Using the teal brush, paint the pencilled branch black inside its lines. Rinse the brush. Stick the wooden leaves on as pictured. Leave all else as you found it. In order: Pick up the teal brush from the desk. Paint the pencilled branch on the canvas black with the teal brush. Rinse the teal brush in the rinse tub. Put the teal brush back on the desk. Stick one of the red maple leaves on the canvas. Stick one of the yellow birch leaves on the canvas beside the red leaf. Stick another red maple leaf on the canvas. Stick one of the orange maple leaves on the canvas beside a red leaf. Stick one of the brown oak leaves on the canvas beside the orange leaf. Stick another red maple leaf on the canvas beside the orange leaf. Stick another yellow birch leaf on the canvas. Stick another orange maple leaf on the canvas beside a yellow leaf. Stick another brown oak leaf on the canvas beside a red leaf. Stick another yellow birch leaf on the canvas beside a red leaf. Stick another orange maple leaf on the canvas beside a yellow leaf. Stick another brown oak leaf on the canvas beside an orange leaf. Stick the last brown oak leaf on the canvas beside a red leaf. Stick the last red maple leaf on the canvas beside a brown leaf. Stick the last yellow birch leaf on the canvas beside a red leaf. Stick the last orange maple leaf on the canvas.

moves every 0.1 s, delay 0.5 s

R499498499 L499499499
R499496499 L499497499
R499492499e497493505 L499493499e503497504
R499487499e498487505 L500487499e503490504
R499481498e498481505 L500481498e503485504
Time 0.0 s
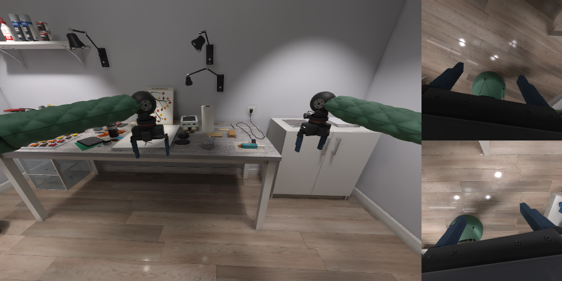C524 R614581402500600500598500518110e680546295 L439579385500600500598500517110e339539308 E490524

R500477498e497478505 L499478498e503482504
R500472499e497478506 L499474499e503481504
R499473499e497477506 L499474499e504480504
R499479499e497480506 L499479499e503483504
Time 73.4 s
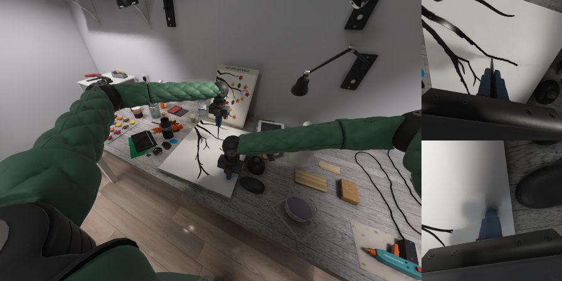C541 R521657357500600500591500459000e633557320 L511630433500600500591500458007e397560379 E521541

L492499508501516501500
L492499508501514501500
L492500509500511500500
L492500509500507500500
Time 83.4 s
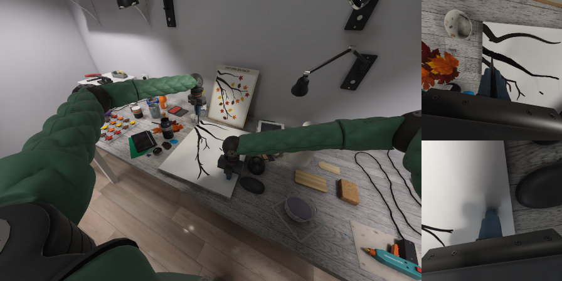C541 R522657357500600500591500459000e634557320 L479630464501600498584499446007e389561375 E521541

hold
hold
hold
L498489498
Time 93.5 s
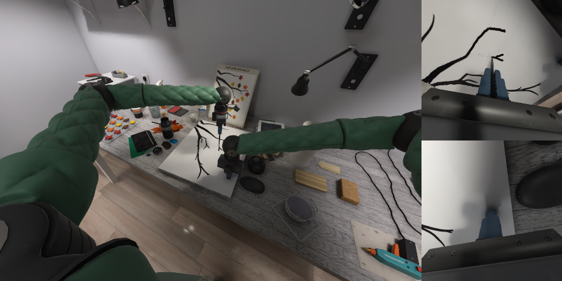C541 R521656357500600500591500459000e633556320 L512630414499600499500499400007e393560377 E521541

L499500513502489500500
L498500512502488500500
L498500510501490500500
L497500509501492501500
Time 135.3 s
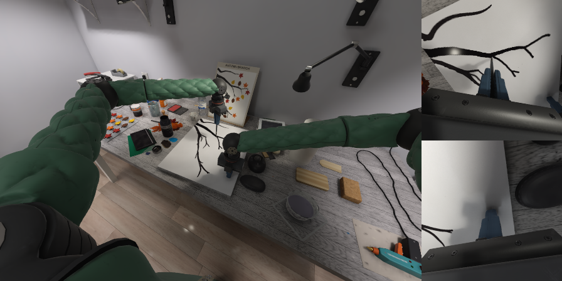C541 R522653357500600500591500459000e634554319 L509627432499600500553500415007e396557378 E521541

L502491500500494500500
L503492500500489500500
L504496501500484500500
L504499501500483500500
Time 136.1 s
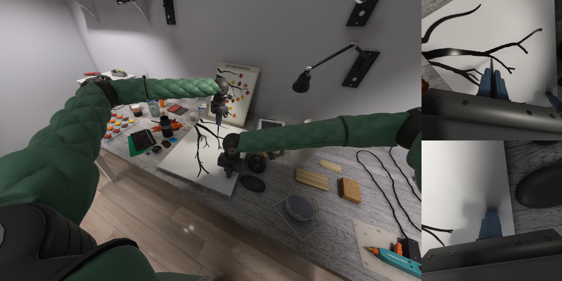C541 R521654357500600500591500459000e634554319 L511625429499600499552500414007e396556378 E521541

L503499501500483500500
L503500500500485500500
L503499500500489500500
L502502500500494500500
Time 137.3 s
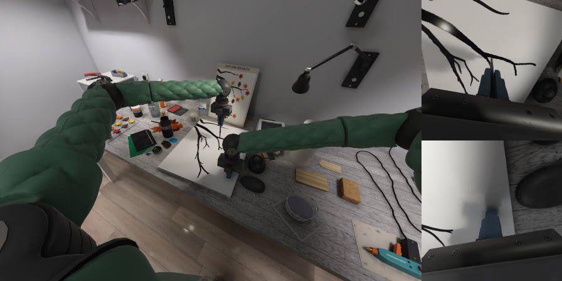C541 R521654357500600500591500459000e633554319 L514628431500600499591500458007e400559379 E521541

L513499493500503500500
L512499493500505499500
L511499493500507499500
L511499493500509500500
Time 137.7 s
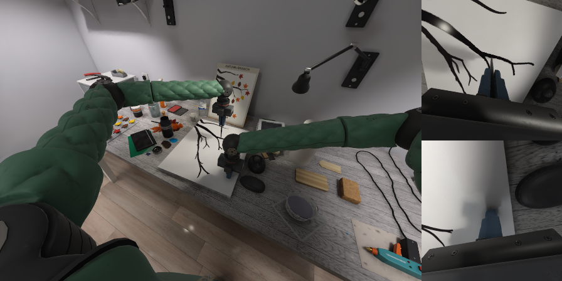C541 R521655357500600500591500459000e633554320 L517628430499600499591500458007e402559380 E521541

L512499492500509500500
L512499491500506499500
L512499491500503499500
L511499491
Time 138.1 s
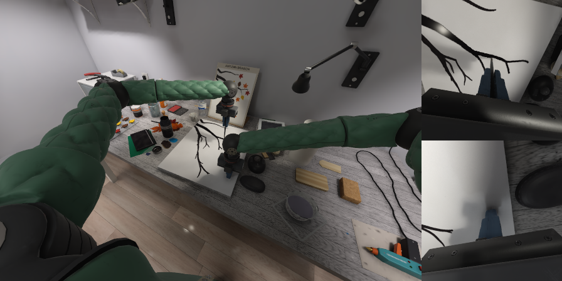C541 R521654357500600500591500459000e633554320 L522628427499600500588501453007e405558381 E521541

L510499492500501500500
hold
L502499498
hold
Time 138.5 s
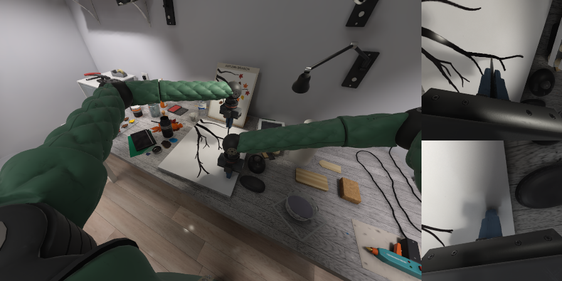C541 R521654357500600500591500459000e633554320 L527628424499600500582501443007e408559382 E521541

hold
L500489499
L499477499e503490501
L494465500500498500500
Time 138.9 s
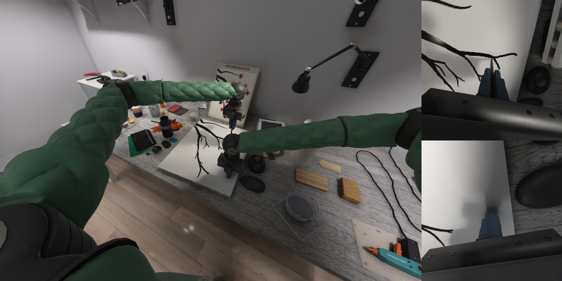C541 R521654357500600500591500459000e633554320 L530628422499600500581501442007e411559383 E521541

L487460501499497501500
L476463505499495501500
L465470507499492501500
L459476508498491500500e473493491
L461480508498491500500e478492492
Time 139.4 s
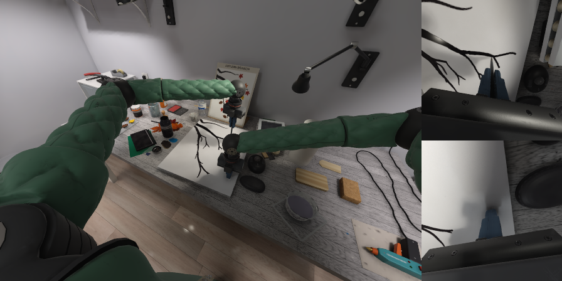C541 R521654357500600500591500459000e633554319 L530623422500600500581500442007e410556383 E521541

L469484507499493501500
L479489504500495501500
L491494501
hold
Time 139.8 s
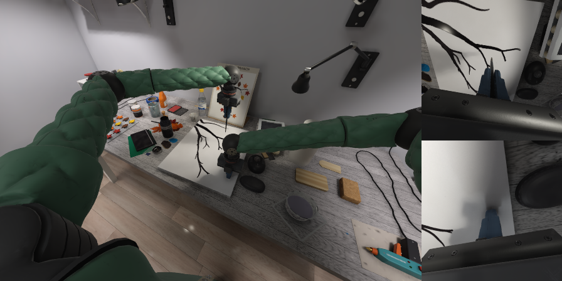C541 R521654357500600500591500459000e633554320 L520609424499600499586500449007e401551380 E521541

hold
hold
R500490499 L505497489
R501476499 L511495478
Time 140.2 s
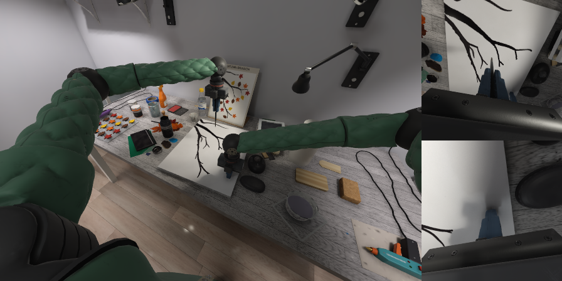C541 R522654357500600500591500459000e634554320 L506602428499600497591500458007e392547376 E521541

R504459497 L516493468
R509450494500500500540 L519491462
R520452490e519474484 L521491460e513499505
R532460487 L521492461e513496505
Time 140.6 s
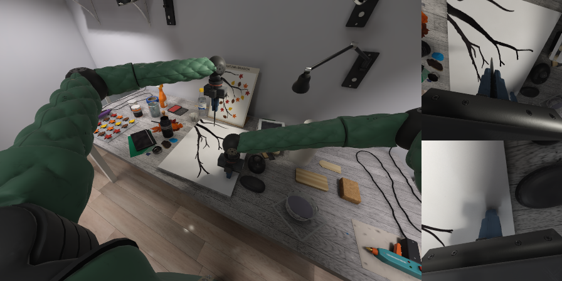C541 R521654357500600500591500459000e634554319 L506602427499600497591500459007e391547376 E521541

R541472483 L521493462
R546482481500499500500 L520493463500500500500
R549487480e539494460 L520493462
R549489479e537494458 L520493461
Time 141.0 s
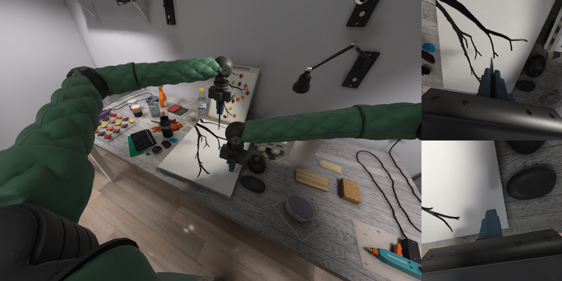C541 R524637355500600500591500459000e637546316 L513599413499600497591500459007e392547376 E521541

R549489479e535497456 L520494461
R549489479e533499454 L521495462
R549490479499499499500e531499453 L522496464
R549490479e529501451 L523497464
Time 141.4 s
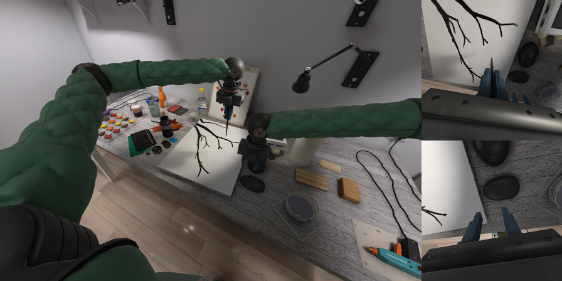C541 R543626348499600501591501460040e652538302 L521596397499600498591500459007e396544378 E521541

R549490480e527503449 L524499464501500500500
R549490480500499500500e526505446 L525500465
R550489479e523505444 L526502465500500499500
R548489479e519503445 L526503467
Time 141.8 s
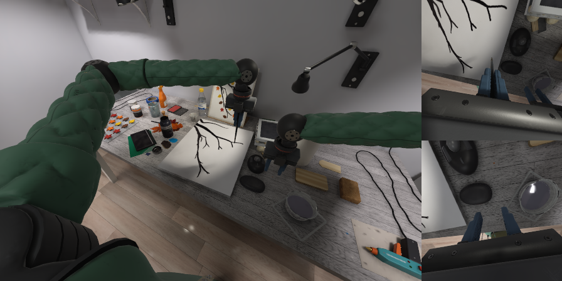C541 R564621339500600500592500460040e668535282 L530595381499600498591500459007e403543381 E521541

R547489480e516504446 L526505468
R547489481e513507448 L527506469
R548489480e510509448 L528508470
R548489480500499499500e508510448 L528509471
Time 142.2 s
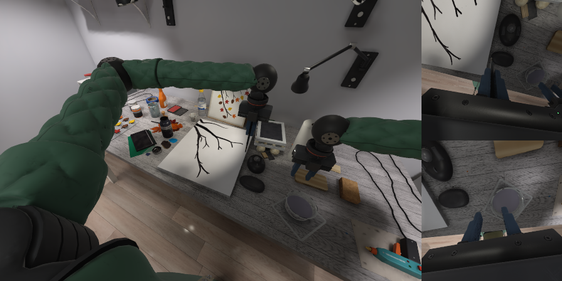C541 R586618331500600500592501461040e681535257 L540595366499600499591501459007e415541384 E521541

R547489480e505509450 L528509472
R546489480 L528509472501500499500
R546489481 L528510473
R548488480499499500500 L529510473
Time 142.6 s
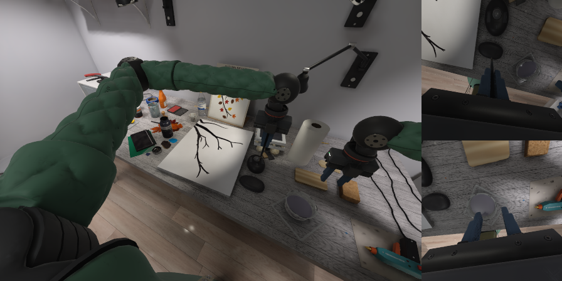C541 R607613322499600500592501461040e688537231 L553598352499600498591500459007e430541387 E521541

R548489480 L529510473
R548489480 L529511471e545508494
R547489480 L529510472e543507493
R544489481 L527509474e540507492
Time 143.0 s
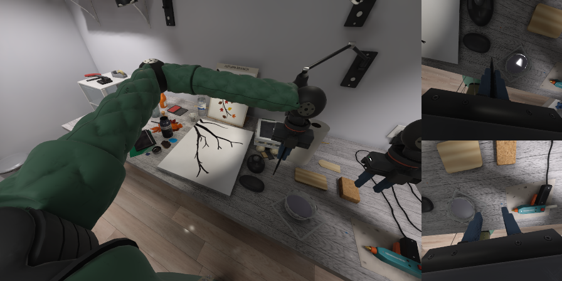C541 R629609313500600501593500462040e690541206 L566602340499600499591500459007e447543388 E521541

R536491484500499499500 L523509477
R524493490 L517505484
R512495495 L508502491
hold
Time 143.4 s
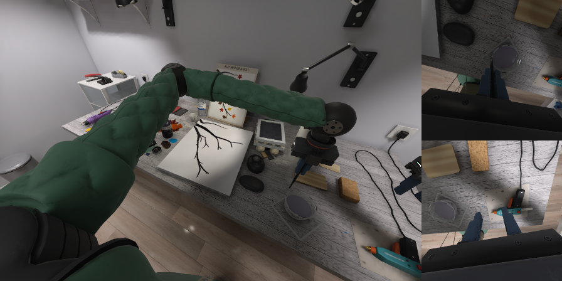C541 R650605305499600500593501463040e688548186 L579608328499600499591500459007e465546386 E521541

hold
hold
hold
L500499499501500500500
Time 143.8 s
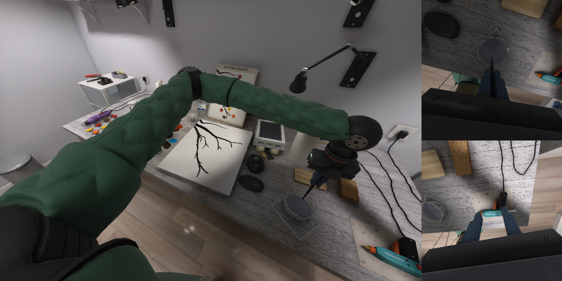C541 R664602299499600500593501464040e685551175 L588612319499600499591500459007e478548383 E521541

R498498499
R497498500
R497498500
L498498499
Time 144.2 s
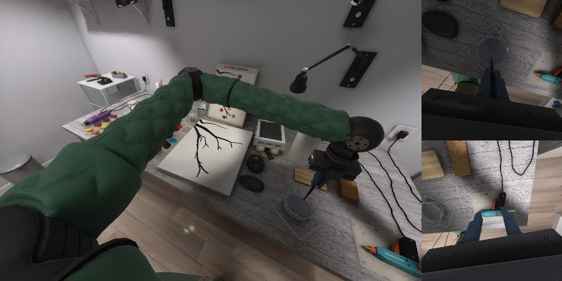C541 R665602299500600500593500464040e686551174 L588612319500600499591500459007e480548383 E521541

hold
hold
L501506501
L503514503
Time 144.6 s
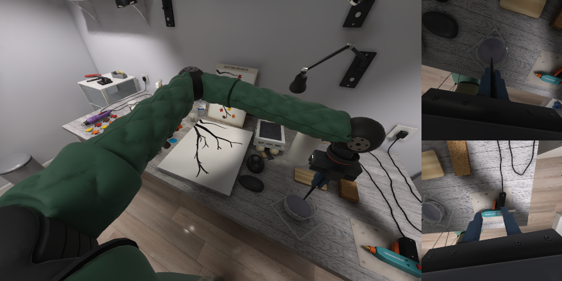C541 R665602299500600500593500464040e686551175 L589612319500600500591500459007e480548383 E521541

L502520503
L499522501
L498523500
L499523499
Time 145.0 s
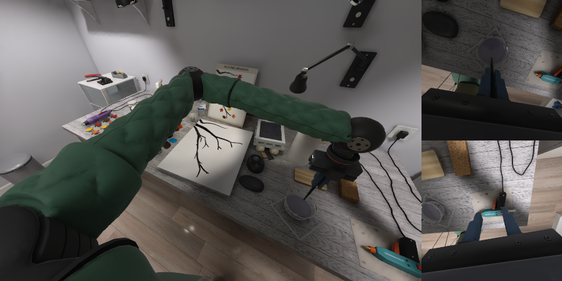C541 R665602299500600500593500464040e686551175 L588612319500600500591500459007e480548383 E521541

L499520499e505513498
L498515499e503508499
L496508502
L494502504
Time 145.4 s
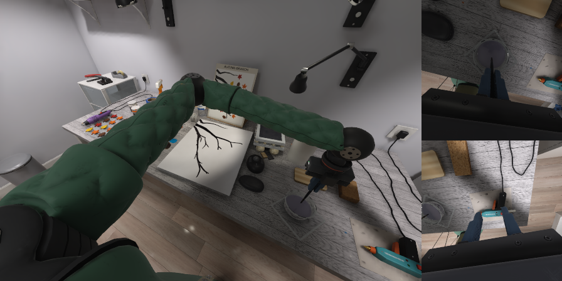C541 R664602299500600500593500464040e686551175 L590622320500600500591500459007e481553383 E521541

L491497500
L489499493
L496499488
L506498487
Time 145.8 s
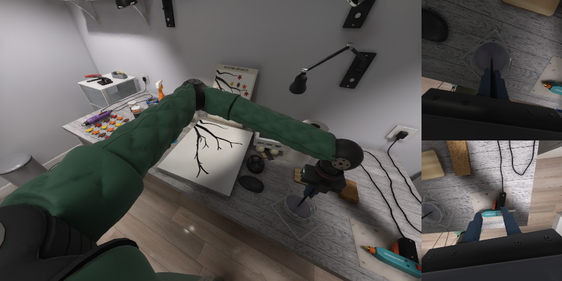C541 R664602299500600500593500464040e686551175 L589631320500600500591500459007e481558383 E521541

L513498491
L515499499
L512499508
L506499514
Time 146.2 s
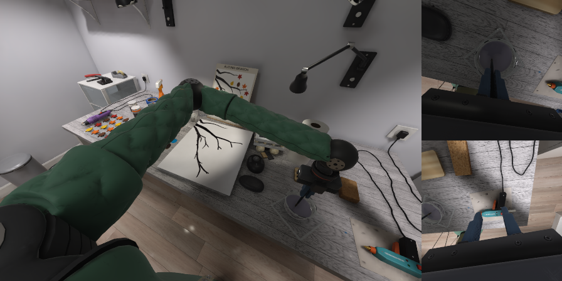C541 R665602299500600500593500464040e686551175 L586630319500600500591500459007e479558383 E521541

L498498515
L491498513
L485498507
L483499500e490500503
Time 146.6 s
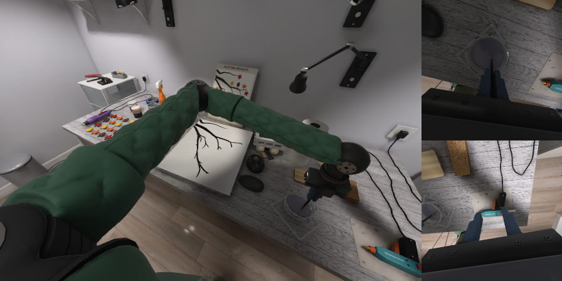C541 R665602299500600500593500464040e685551175 L592630317499600500591500459007e484559382 E521541

L486499492e497499501
Re501499504 L491498485
L499498483
L507498485
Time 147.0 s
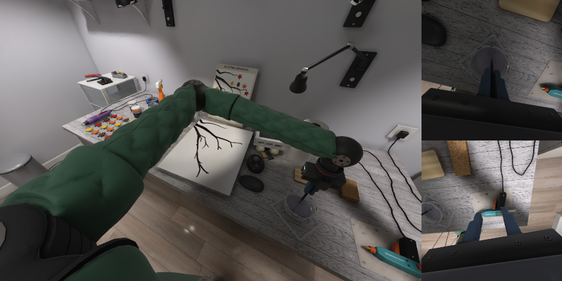C541 R664602299500600500593500464040e686551175 L591630323500600500591500459007e481559382 E521541

L512500491
L515499500
L512498508
L507498513
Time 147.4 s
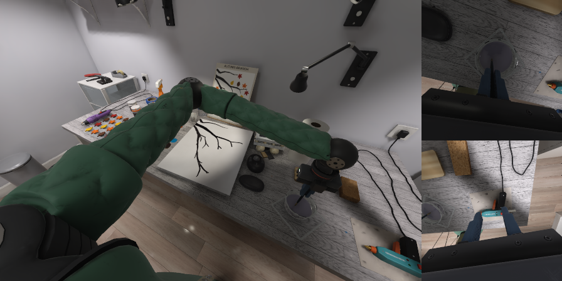C541 R665601299500600500593500464040e686552174 L586630319500600500591500459007e478558383 E521541

L498498515
L490499514
L485499507
L483499499
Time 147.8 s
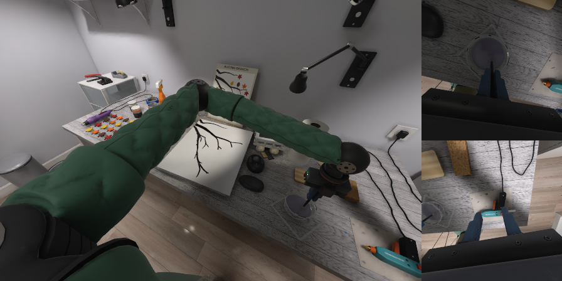C541 R664602299500600500593500464040e685551175 L592630317499600500591500459007e484558382 E521541

L488499492
L495498487
L502498488
L507497494
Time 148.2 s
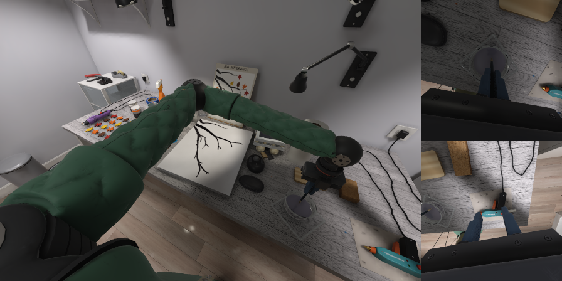C541 R664602299500600500593500464040e686551175 L591630324500600500591500459007e481559382 E521541

L505488499
L501477501e504489499
L499469501e502484500
Re501499503 L499465500e502483499
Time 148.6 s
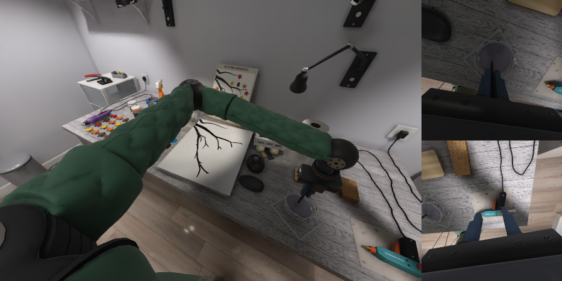C541 R665602299500600500593500464040e686551174 L587630320500600500591500459007e479559383 E521541

L500469500e503487499
L500474501e502488499
L499485501
hold
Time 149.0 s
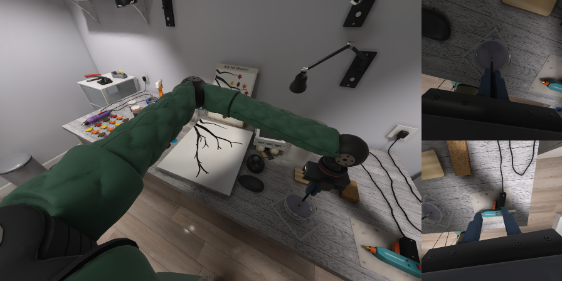C541 R664602299500600500593500464040e685551175 L589624319500600500591500459007e481556382 E521541

hold
hold
hold
hold
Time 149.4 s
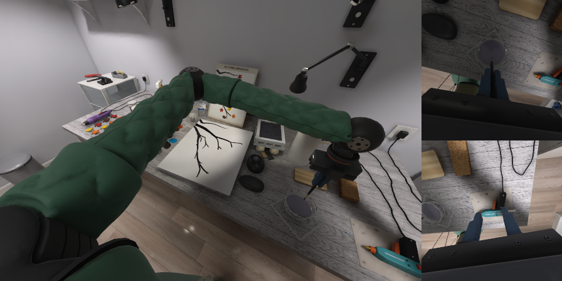C541 R665601299500600500593500464040e686550175 L590611320500600500591500459007e481547383 E521541

L498499499
L497499499
hold
hold
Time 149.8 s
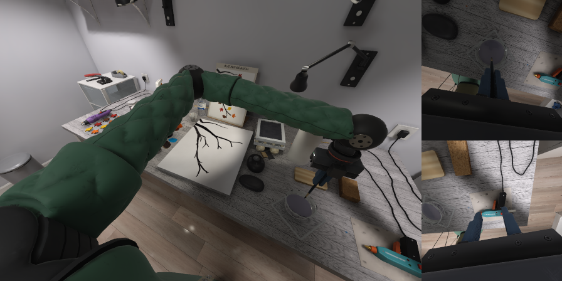C541 R664601299500600500593500464040e686551175 L590611320500600500591500459007e480547383 E521541

hold
R498486499 L499487499500500499500
R496476500501498500500e501493504 L500476499499500498500
R489477502503492501500 L502474498497500494500
